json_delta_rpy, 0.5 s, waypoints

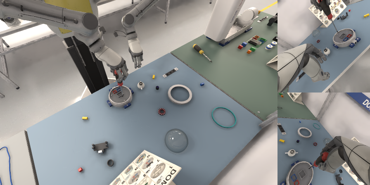R 577 12 225, 1 -1 -100, 90 43 0, 26, tips 15 28 134, 25 70 136, 7 71 135, -11 65 132. L 432 192 94, 0 0 -100, -98 20 0, 42, tips 14 -22 134, 26 -80 135, 7 -80 135, -11 -44 71. Base. Camera 1014 -154 705, -50 31 -81, 57 82 -4

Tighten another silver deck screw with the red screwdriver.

{"right": {"position": {"x": 12.0, "y": -6.7, "z": -7.6}, "rotation": {"roll": 0.8, "pitch": -0.2, "yaw": 28.4}, "grip": 0.11, "thumb": {"thumb_x": -6.0, "thumb_y": 18.8, "thumb_z": -5.0}, "index": {"index_x": -1.6, "index_y": -11.1, "index_z": -3.2}, "middle": {"middle_x": -0.3, "middle_y": -5.1, "middle_z": -1.3}}, "left": {"position": {"x": -0.1, "y": 0.2, "z": -0.1}, "thumb": {"thumb_x": 0.1, "thumb_y": 0.0, "thumb_z": 0.0}, "index": {"index_x": 0.0, "index_y": 0.5, "index_z": -0.1}, "middle": {"middle_x": 0.0, "middle_y": 0.5, "middle_z": -0.1}, "ring": {"ring_x": 0.0, "ring_y": 0.0, "ring_z": 0.1}}, "base": {"forward": 0.0, "left": 0.1, "turn_left": 0.0}}
